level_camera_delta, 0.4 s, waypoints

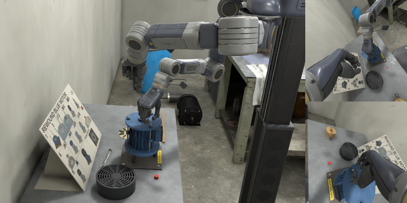R 27 688 1256, 0 100 0, -69 0 -73, 9, tips 17 29 106, 18 64 108, 7 44 74, -10 40 66, -22 39 59. L -24 476 1114, 0 100 0, 14 0 -99, 3, tips 15 -38 125, 23 -55 125, 6 -56 125, -10 -40 66, -21 -39 59. Base. Camera 898, 2 43 90, 100 -5 0

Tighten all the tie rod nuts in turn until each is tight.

R502508500500495500501t500500501i500500500m500500500r500500499l501500499 L500500501500500499501t500500500i500500499m500500500r500500500l500500500 B500500500
